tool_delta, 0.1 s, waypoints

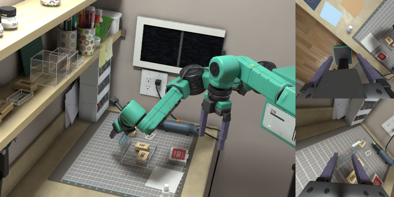R -18 869 1604, -19 71 68, 80 -30 53, 45. L 262 694 1291, 0 100 0, -53 0 85, 80. Camera 981, 4 41 91, 99 -10 0

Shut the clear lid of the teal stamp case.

R492507493500496518500 L500500500500500500500
